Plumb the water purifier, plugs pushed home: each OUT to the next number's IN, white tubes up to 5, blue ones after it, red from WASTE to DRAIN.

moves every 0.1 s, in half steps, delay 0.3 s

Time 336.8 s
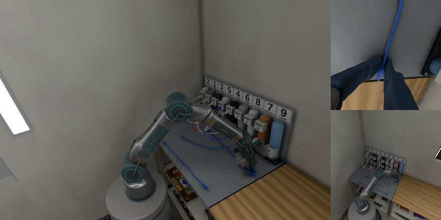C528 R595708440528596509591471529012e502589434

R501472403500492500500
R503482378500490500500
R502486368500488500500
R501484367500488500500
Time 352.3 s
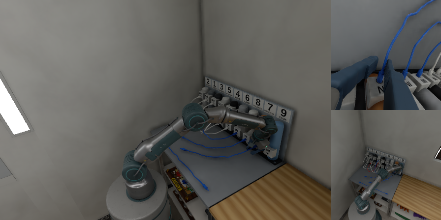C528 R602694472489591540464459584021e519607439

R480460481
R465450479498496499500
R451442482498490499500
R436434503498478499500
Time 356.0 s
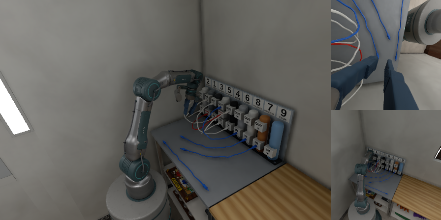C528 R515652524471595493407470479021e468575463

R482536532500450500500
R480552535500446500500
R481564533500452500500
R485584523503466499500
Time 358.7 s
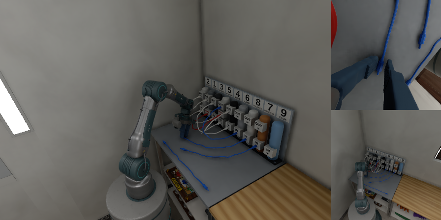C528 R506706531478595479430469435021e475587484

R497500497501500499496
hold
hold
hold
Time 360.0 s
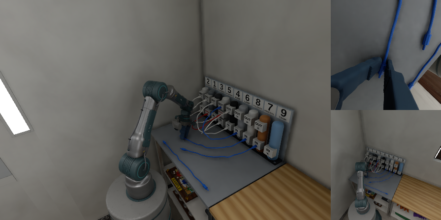C528 R506708531478596480430470435013e476588485

R500438494
R501414493500502500500
R502400491500502500500
R502390486500504500500
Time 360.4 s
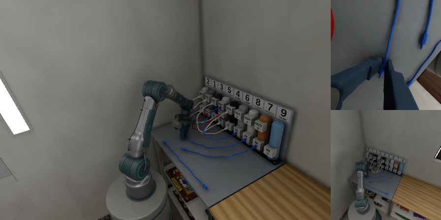C528 R506705531478595480430470436012e475587483

R503392479500508500500
R508414458500516500500
R512442434499526502500
R520470408499534502500
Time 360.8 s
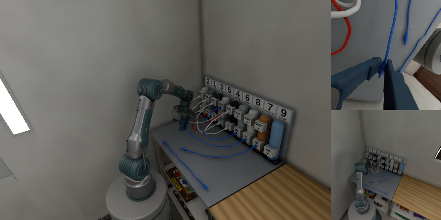C528 R506685529478596481428471437012e469581475

R525486393497538500500
R535486394498540499500
R544478408498540499500
R561460428500544500500
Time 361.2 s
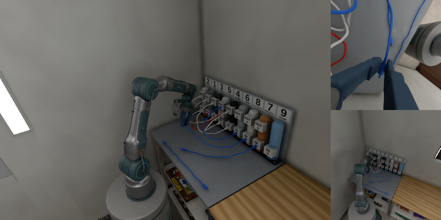C528 R509672517474596485419470450012e466575463

R576446446498548499500
R587438458498552500500
R591438464498556500500
R596448462498560500500
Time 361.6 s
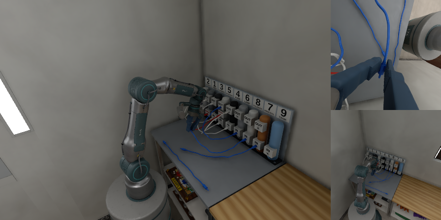C528 R518668498471595493407470477012e465572452

R600462459498562498500
R605482459500564498500
R608498457499566498500
R610508456499566498500
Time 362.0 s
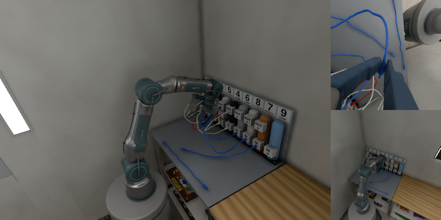C528 R537655490470595505406470516012e473573449

R610514458499566498500
R609516456499564498500
R609516458500558497500
R607516459500546497500
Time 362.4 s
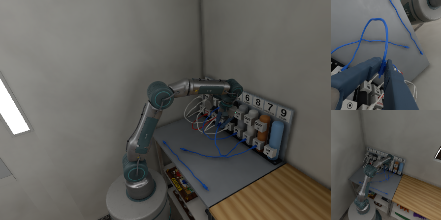C528 R560654481476595518424470557012e485579446

R601516465499532497500
R584518478499518497500
R564516494
R540510504
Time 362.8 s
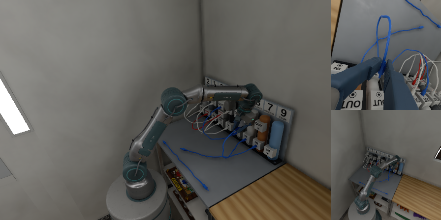C528 R583657471485595526454470583013e500588442

R523506506
R506502505
hold
hold
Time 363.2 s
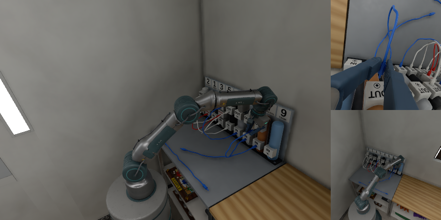C528 R598661469487596527460471587012e512599441

hold
hold
hold
R496496503
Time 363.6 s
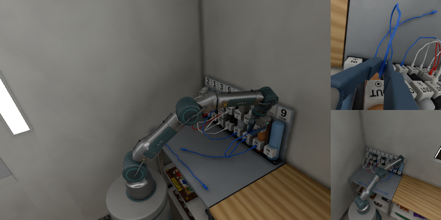C528 R599661469488596527460471587012e513600442

R496496505
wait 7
R507498508500502500500
R516498512501504498500
R516498512
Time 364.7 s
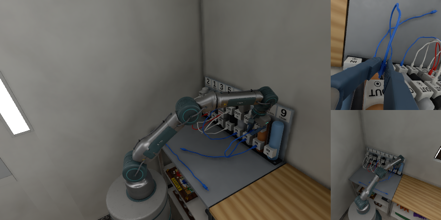C528 R599661470488596527460471587012e513600442

R510496507
R508496506
R508498506
R508498508
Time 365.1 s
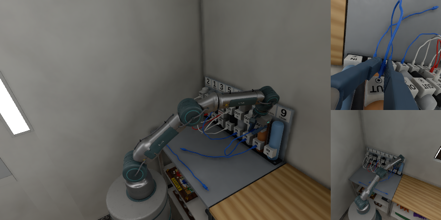C528 R602661471489596527461471587012e515602443

R508498506
R506498505
hold
R505498504
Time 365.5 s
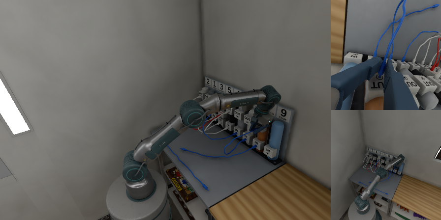C528 R604661472489596527461471587012e518606443

hold
hold
hold
hold
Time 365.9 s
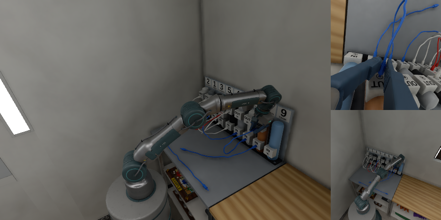C528 R604661472488596527461471587012e519607444

hold
R505498504501500498494
R505498504501500498494
R505498504499500497494
hold
R505496504
R508496506499496502500
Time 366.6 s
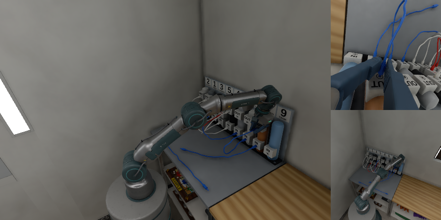C528 R605661472488595527462470587012e519608444

R514496508498496504500
R517498510
R519500511
hold
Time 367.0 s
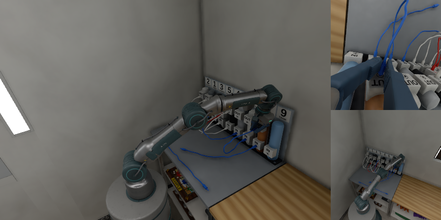C528 R605661473487596526461471587012e521610444

hold
hold
hold
hold
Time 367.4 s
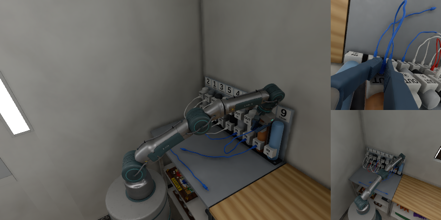C528 R606660473484596525461471587010e526618445

hold
hold
hold
R504500506
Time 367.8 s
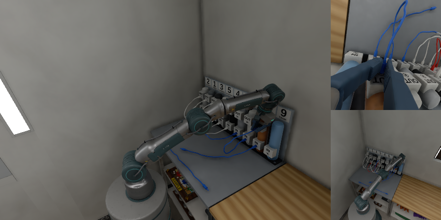C528 R606660473484596525461471587010e526618445

R498500504502498496510
R496500503
hold
hold
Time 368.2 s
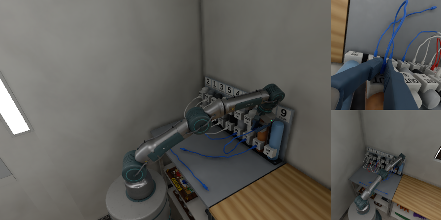C528 R607660473485596525461471587009e525617445

hold
R494494499
R494496499501502498500
R485500499503502493500
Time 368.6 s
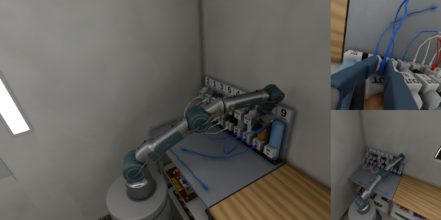C528 R607661474485596526460471587020e524614445

R471504495506504487500
R464504492506506483500
R467506489506506483500
R483506490
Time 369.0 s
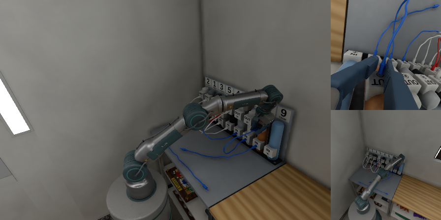C528 R605662473488595527460470587020e520609444

R495502491
R506500496500500500500
R507498503
R505498504
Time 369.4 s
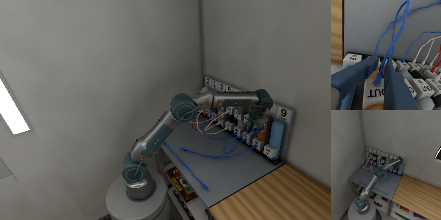C528 R600663471498595531460471587020e508594441

hold
hold
R497496501500500500487
hold
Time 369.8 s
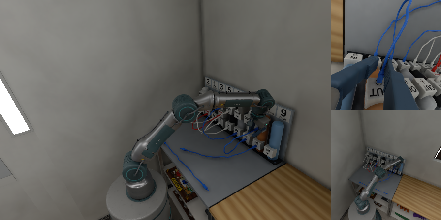C528 R602663471498595531460471587020e509596441

hold
hold
R499496502
hold
R499496502501500498497
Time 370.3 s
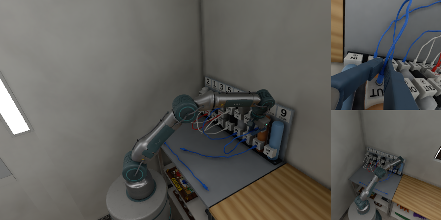C528 R602663471497595531460471587008e509596441

hold
hold
hold
hold
hold
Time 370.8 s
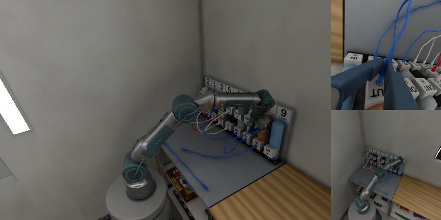C528 R602663471498595531460470587007e509596441

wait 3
R497498501498500499500
R503498503
R506498507
R511498509
R517498511
R521498513
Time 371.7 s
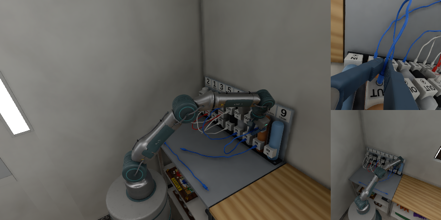C528 R602663471498595531460471587007e510596441

R526498515
hold
hold
R519500512
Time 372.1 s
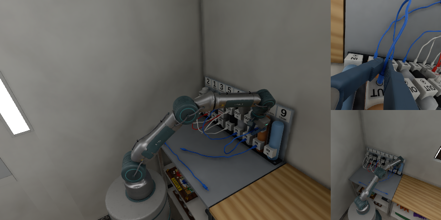C528 R602663471497595530461471587007e511598442

hold
hold
R521500513
R522500514
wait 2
R508500508
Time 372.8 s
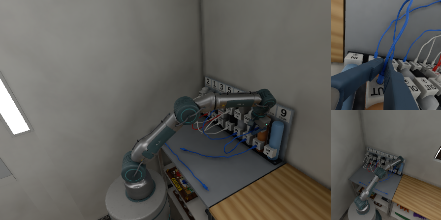C528 R603663471496595530461471587007e512599442

R495500502
R493500501
R493498501501500498500
hold
hold
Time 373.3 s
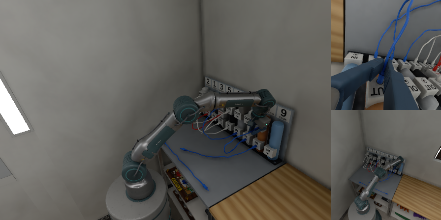C528 R603663471498595531461471587007e511597442

hold
hold
hold
R496498500500500500514
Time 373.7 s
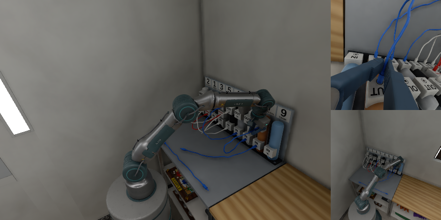C528 R603663471499595531461471587007e510596441

hold
R497498501
R497496501
R496492498
R493484495
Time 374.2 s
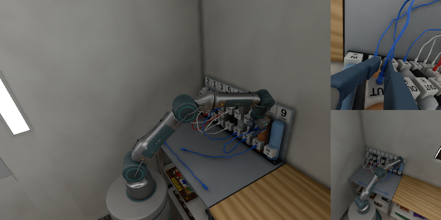C528 R602663471499595531461471587021e509596441

R486470488
R475458483500498500500
R458454480500494500500
R445456486499484502500
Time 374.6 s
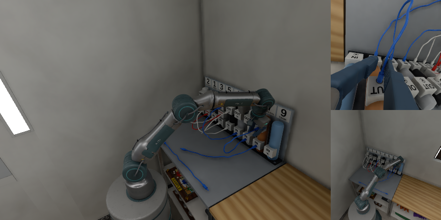C528 R602662471499595531461471587021e509596441

R430468500499468502500
R419482516498450504500
R411492530498438503500
R409498538498432503500
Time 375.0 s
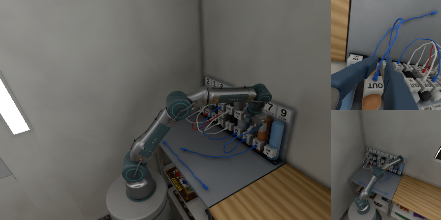C528 R593653467496595531454471584021e503589439

R408498538497428503500
R408498540495428504500
R408498538495428503500
R410498538497428504500
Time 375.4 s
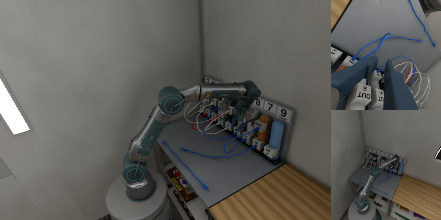C528 R575652473482595524422471556021e495584442

R411498537497428503500
R413500536496430501500
R412502536496430500500
R413506537496430502500
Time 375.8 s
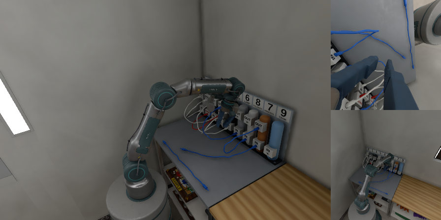C528 R556652481472595509405471510021e486579448

R414522537496430501500
R414540537498430499500
R414558537498432499500
R416572537498440499500
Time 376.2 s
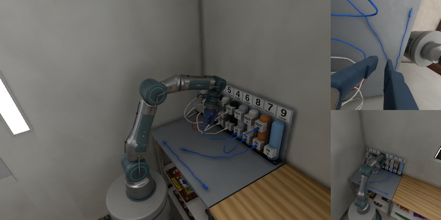C528 R538654489472595490412470462021e476575452

R421586534499454499500
R428594530500468500500
R441598525500484500500
R453596520500494500500
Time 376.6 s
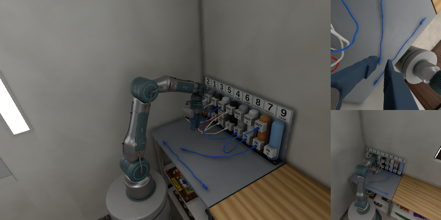C528 R521668497481595477439470427021e466573456

R467576512
R478550507503500501500
R489522502
hold
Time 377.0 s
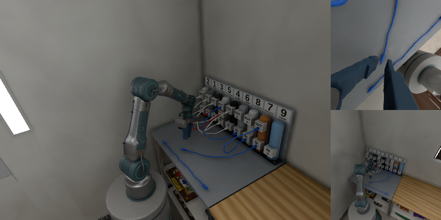C528 R509689502484595473448469421021e466574462

hold
hold
hold
hold
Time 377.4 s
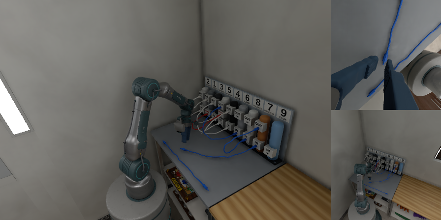C528 R508693503484595475447470420021e467575465

R501498497
R501498494
hold
hold
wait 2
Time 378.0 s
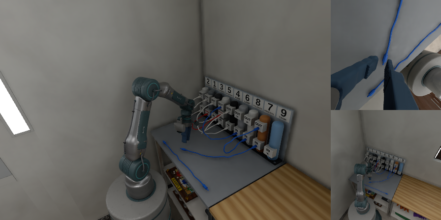C528 R508693503483595475447470421021e467575465

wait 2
R496508491
R492522481
R490536473500498500500
R489542469
R492542477
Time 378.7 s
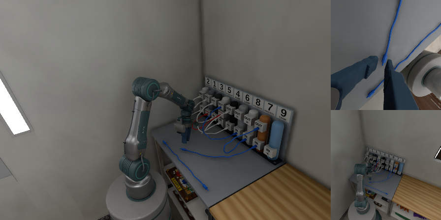C528 R507695502483595475447470421021e467575464

R496536486
R498528494
R498520497
hold
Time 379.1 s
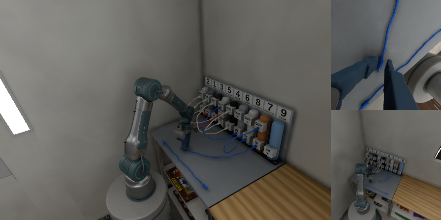C528 R506704497483595475448470420021e469576465

hold
R499500498500498500495
hold
R499500498500500500500
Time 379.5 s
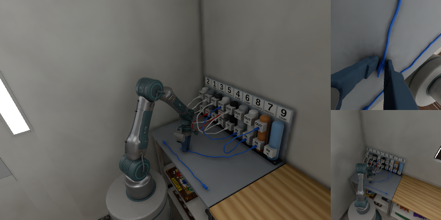C528 R506707497484595475448470420021e471577467

hold
R499500498
R499502498
R499504498500500500494
hold
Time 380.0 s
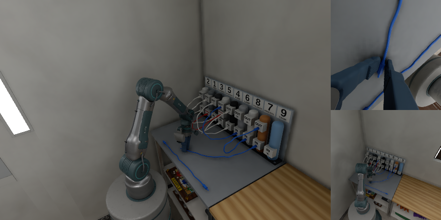C528 R506708497484595474448470420016e471578467

hold
hold
hold
hold
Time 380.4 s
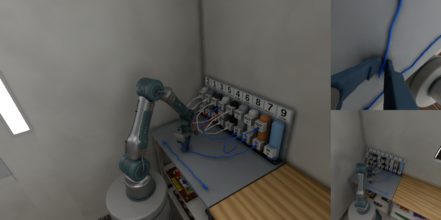C528 R506708497484595474448470420013e471578468

R498494497
R498482497
R501458497
R506434498
R514412500
R520398502
